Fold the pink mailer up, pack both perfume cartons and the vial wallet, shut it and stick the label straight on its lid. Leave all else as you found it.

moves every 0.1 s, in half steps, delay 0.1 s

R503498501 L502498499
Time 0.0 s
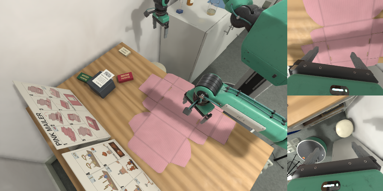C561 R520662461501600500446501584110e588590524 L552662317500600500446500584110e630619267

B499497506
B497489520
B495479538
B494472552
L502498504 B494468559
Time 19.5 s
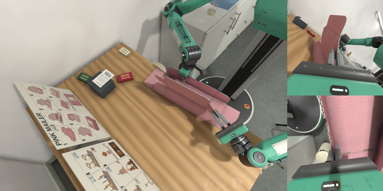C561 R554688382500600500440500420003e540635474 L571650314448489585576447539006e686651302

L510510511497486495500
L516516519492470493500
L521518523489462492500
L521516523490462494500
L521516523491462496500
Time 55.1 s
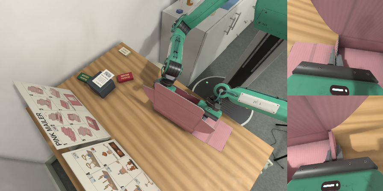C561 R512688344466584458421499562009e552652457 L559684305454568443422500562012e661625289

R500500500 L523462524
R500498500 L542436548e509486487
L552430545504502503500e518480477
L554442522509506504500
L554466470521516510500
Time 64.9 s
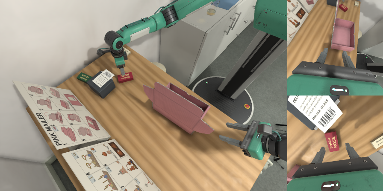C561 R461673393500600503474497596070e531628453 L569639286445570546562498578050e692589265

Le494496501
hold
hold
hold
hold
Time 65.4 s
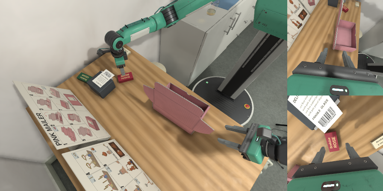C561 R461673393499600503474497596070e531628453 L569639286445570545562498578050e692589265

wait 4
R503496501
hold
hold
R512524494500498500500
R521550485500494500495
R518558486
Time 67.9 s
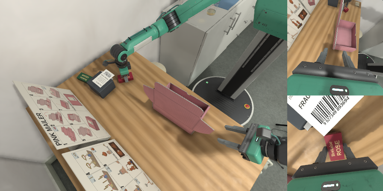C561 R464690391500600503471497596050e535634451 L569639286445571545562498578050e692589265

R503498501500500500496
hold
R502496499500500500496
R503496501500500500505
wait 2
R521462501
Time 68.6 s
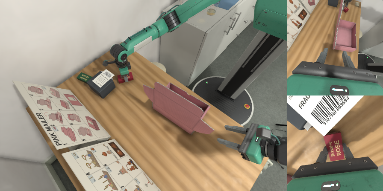C561 R464690391500600502471498596050e535634451 L569639286445571545562498578050e692589265

R536428500
R545414500
R548418498500498500500
R555430485500494500500
R563446470502488499500e497498499
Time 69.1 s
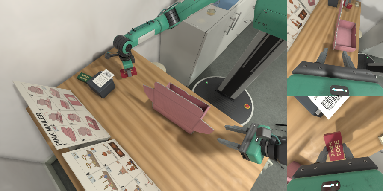C561 R473673390499600502470498595050e535634458 L569639286445570545562498578050e692589265

R577468449502480499500e497498490
R587484433500474500500e493492486
R595494422500470500500e488486481
R595498422499470498500e489490470
R597500421499470498500e491492460
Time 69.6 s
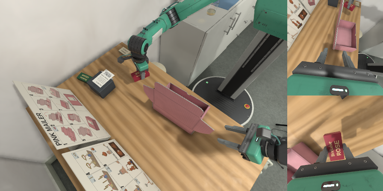C561 R494667374498600503450497587050e533632455 L569639286445571545562498578050e692589265

R597500421499470498500e497500450
R595498422500470500500e494494445
R596498420500470500500e496494439
R592496421500470500500
R587498429499472498500e508502433
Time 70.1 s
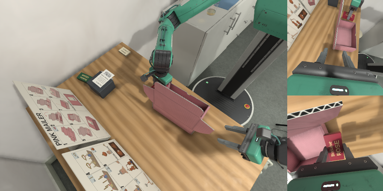C561 R520667352498600502428497569050e533631440 L569639286445571545562498578050e692589265

R556498456499482498500e503496458
R520498486
R503498501
R500498504498500501500
hold
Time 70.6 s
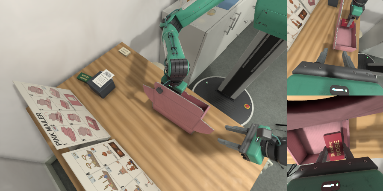C561 R529667344499600502421498561050e533631435 L569639286445570545562498578050e692589265

hold
R500530500
R500562500
R501580502
R501580502
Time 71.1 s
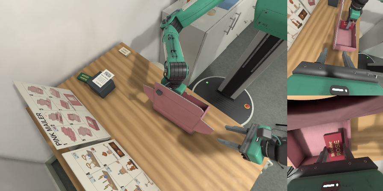C561 R529676344498600502421498561050e535634436 L569639286445570545562498578050e692589265

R502564504
R501542502
R503520501
R503504501500500500510
R503500501500500500507
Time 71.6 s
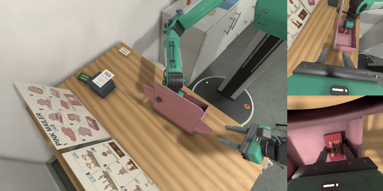C561 R529689344498600502421497561051e538637437 L569639286445570545562498578050e692589265

hold
hold
hold
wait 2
R501470502
R501438502
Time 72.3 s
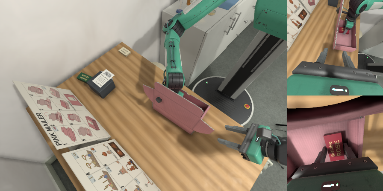C561 R529689344498600502421497561057e538637437 L569639286445570545562498578050e692589265

R501414502
R499406507500502500500
R484422526500512500500
R468450552500522500500e481478537
R451478579502534499500e484484565
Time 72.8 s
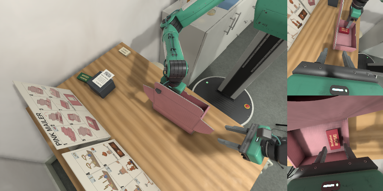C561 R527668348498600501425498566057e533631441 L569639285445570545562498578050e692589265

R436496595500542500503e490488581
R432508604500544500500
R432508604500546500500
R434506603500546500500
R435506601500546500503
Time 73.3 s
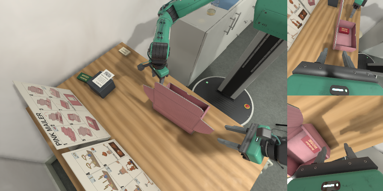C561 R509668374499600502456498590060e532627465 L569639286445570545562498578050e692589265

R433506602500546500500
R431506603500544500500
R434506603500544500500
R436506602500546500503
R433506602501546502500
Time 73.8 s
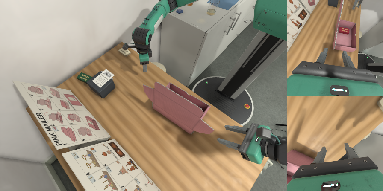C561 R491671401501600502497498600066e534619485 L569639286445571545562498578050e692589265

R433506602501546502500
R435506601500544500500e504468538
R433506602500544500503
R433504602501546502500
R435504601501546502500
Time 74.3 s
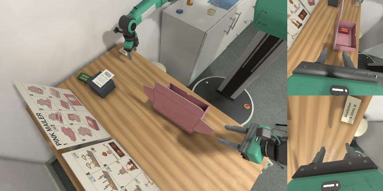C561 R472673429501600502539498592069e536611496 L569639286445571545562498578050e692589265

R435504601500544500500
R440504594500542500500
R463502559501526502500
R489498522501508502500
R503498501
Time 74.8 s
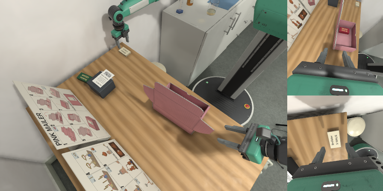C561 R457675451502600501567498574069e536609498 L569639286445571545562498578050e692589265

hold
hold
hold
hold
R504522498
R504546495500502500497
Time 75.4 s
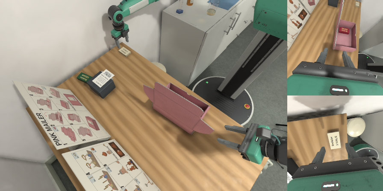C561 R457675451502600502567498574069e536610497 L569639286445571545562498578050e692589265

R504552495
R503544496
R502540499
R503534501
R504520500
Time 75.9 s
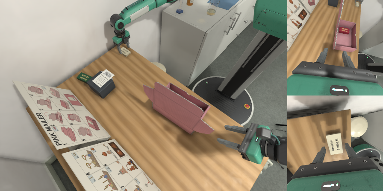C561 R458689450502600502567497574066e537617493 L569639286445571545562498578050e692589265

R503504501500500500497
hold
hold
hold
R503498501501500502496
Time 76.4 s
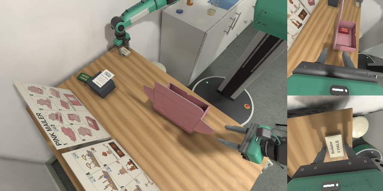C561 R458691450502600502567497574063e537617493 L569639286445571545562498578050e692589265

hold
R503496501500500500496
hold
R503496501500500500496
hold
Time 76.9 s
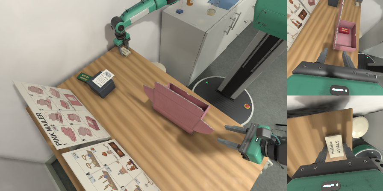C561 R458691450502600502567497574051e537617493 L569639286445571545562498578050e692589265

R504498500500500500496
hold
R503498501500500500496
hold
R503498501500500500496
R502498499500500500505
hold
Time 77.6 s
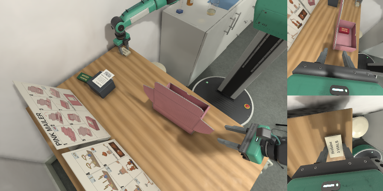C561 R458691450502600502567497574049e537617493 L569639286445571545562498578050e692589265

hold
R504498500
hold
R503490501
R503454501
R504416500
R510402493500496500500e493454522
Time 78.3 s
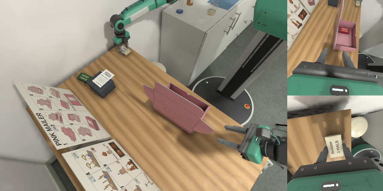C561 R458682450502600502567497574049e537613496 L569639286445571545562498578050e692589265

R520414481500490500500
R536436457500482500500
R553462432500472500500
R569482411500464500500
R580494396500458500500
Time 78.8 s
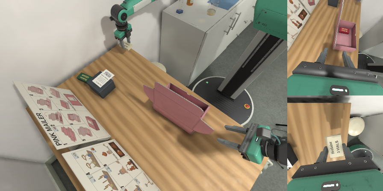C561 R468668435501600503551497586049e536608498 L569639286445571545562498578050e692589265

R582498393500456500500
R581498394499456498500
R581498396499456498500
R582500393499456498500
R582500393500456500500
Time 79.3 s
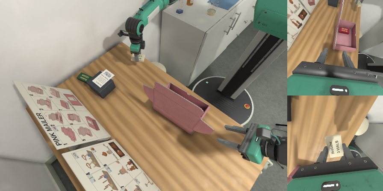C561 R490668406501600503511497599049e534618487 L569639286445571545562498578050e692589265

R581498394500456500500
R581498394500456500500
R581498394500458500500
R582498393498458501500
R581498394497456499500
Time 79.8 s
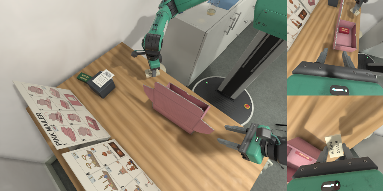C561 R511668377499600503471497596049e533628465 L569639286445571545562498578050e692589265

R581500394499456498500e498520400
R581500394500456500500e498510395
R582498393500456500500e495494397
R582498393500456500500e500492394
R581498394498456501500e512498391
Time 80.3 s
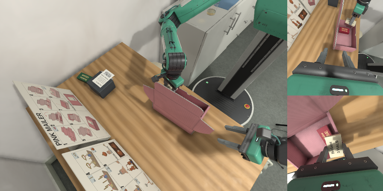C561 R532668348498600503434497575049e532630438 L569639286445570545562498578050e692588265

R575498401497460499500
R547498438499474498500
R517498480
hold
hold
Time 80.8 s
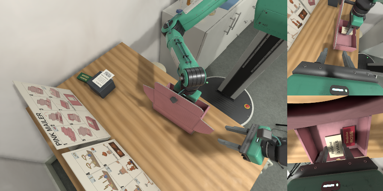C561 R542668334498600502421498561049e535630424 L569639286445570545562498578050e692589265

hold
hold
hold
R501500502
hold
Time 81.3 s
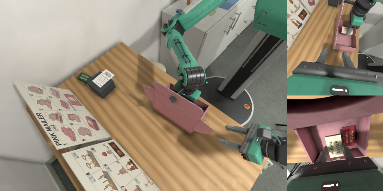C561 R542668334499600502421498561049e535630425 L569639285445570545562498578050e692589265

hold
hold
R501530502
R501564502
R501582502
R498578501
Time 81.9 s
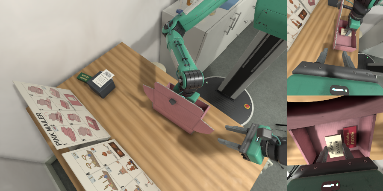C561 R542678334499600502421498561049e537634426 L569639286445570545562498578050e692589265

R501564502
R501542502
R501520502
R501506502499500503510
R501504502501500502508
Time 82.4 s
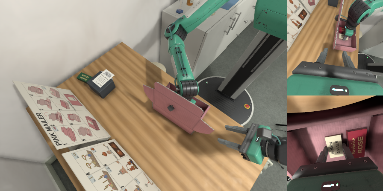C561 R542690334498600502421498561050e540637427 L569639286445570545562498578050e692588265

R501500502500500500500
hold
hold
hold
hold
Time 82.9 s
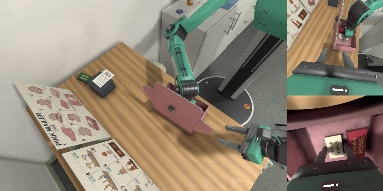C561 R542690334498600502421497561057e540637427 L569639286445570545562498578050e692589265

hold
R500468500
R501436502
R501408502e477468489
R496402506500502500500
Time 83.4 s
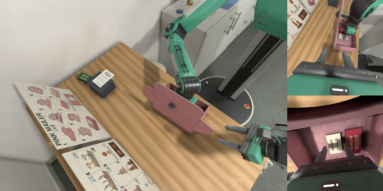C561 R542679334498600502421497561057e537634426 L569639286445570545562498578050e692589265

R476418523499510503500
R454450546500520504500
R428478570501530506500
R413494585499536507503
R405502591497538508500
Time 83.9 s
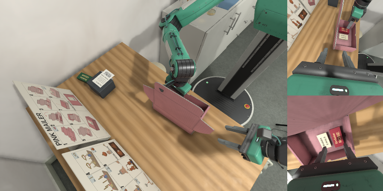C561 R527667347494600502435494576060e531628439 L569639286445570545562498578050e692589265

R407502590498538510500
R407502590500538509500e487476576
R407500590500538509500
R407500590500538509500
R409502589498538510504
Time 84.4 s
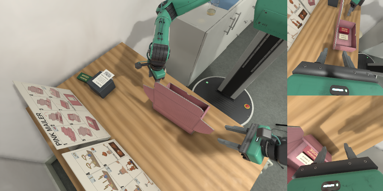C561 R502668372487599505467491594060e528623460 L569639286445570545562498578050e692589265

R406502588498538510500
R407500590500538509500
R409500589500538509500
R409500589498538510500
R407500590498538510500e498476530
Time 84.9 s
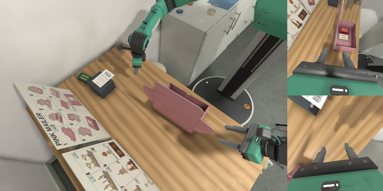C561 R476669396482598509503491600064e529617474 L569639286445570545562498578050e692589265

R407500590498538510503
R409498589498538510500
R410500588500538509503
R410500588500538509500
R409500589498538510500
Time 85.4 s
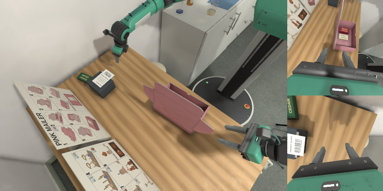C561 R451670420479596516538493592069e528613478 L569639286445571545562498578050e692589265

R409498591498538510500
R417498585500536509500
R449498550501522506500
R485498514
hold
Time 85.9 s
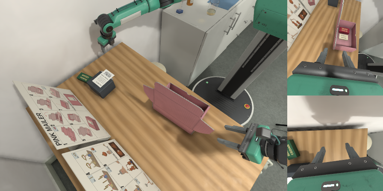C561 R433671437478595521560497580069e526612474 L569639286445571545562498578050e692589265

R504496500501500502500
B501500500
B507497504
B519491512
R500500496 B531485520
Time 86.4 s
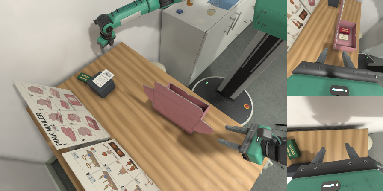C561 R431670433477595520559497581069e522612470 L568638283444570544561499579050e690589263

B540481525
B545479527
B545479527
B539481525
L511494503499500503500 B529486519
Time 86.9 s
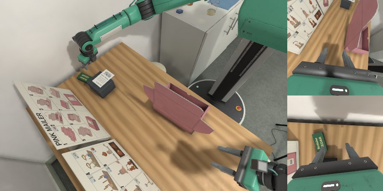C561 R406671398475595518551496586069e495612446 L557640263441571539553498585050e683589256

B517492511
hold
hold
hold
hold
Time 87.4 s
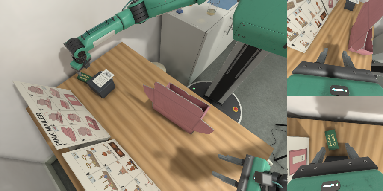C561 R404670392475595518549497587069e490612441 L558638260439570537551499586050e682589254

hold
hold
L503498501
hold
hold
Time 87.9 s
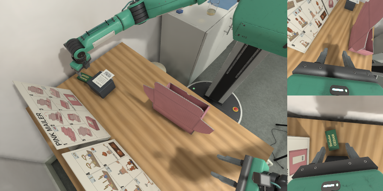C561 R403670391475595518549497587069e490612440 L557639259439570537551499586050e682589254

hold
R484526499498496501500
R468552498495494503497
R471560497495494503500
R484556499497496504500
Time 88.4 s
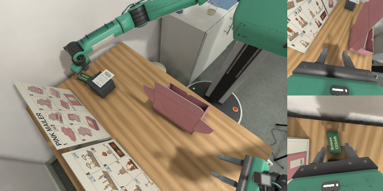C561 R398680391474595515546499589066e490614434 L557639259439570537551499586050e682589254

R496552500
R501546502
R503526501
R503506501500500500497
R503498501
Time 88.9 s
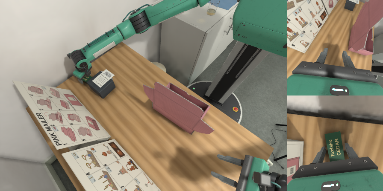C561 R397690391473595514545500589066e491618430 L557639259439570537551499586050e682589254

R504496500500500500496
hold
hold
R503496501498500501496
hold
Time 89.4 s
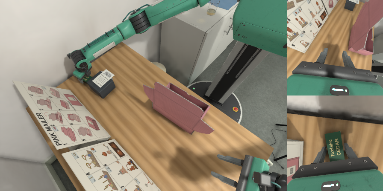C561 R397690391473595514545500589058e491618430 L557639259439570537551499586050e682589254

R503496501500500500496
hold
R504496500501500502496
hold
R504496503500500500496
